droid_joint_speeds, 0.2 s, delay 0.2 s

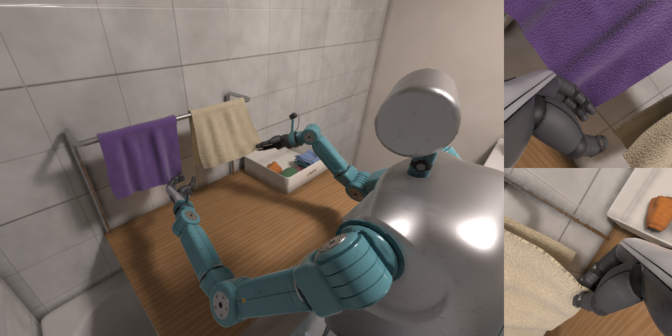R joints 49 13 -15 99 29 -72 114, 661 -113 300, 51 85 -14, 65 -49 -58, 0, tips 15 36 125, 22 49 125, 5 48 126. L joints 45 21 -19 70 86 -17 39, 724 197 248, 50 -86 8, -87 -50 4, 34, tips 15 -22 124, 21 -71 125, 4 -71 125. Torso joints 305. Base. Camera -27 539 762, 64 -57 -51, -67 -74 -1

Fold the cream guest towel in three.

[0.00, 0.00, 0.00, 0.00, 0.00, 0.00, 0.00, 1.00, 0.000, 0.000, 0.000, 0.000, 0.000, 0.000, 0.000, 0.000, 0.000, 0.06, -0.05, -0.04, -0.03, -0.05, -0.01, 0.04, 0.64, 0.000, 0.000, 0.000, 0.000, 0.000, 0.000, 0.000, 0.000, 0.000, 0.000, 0.000, 0.000, 0.00]
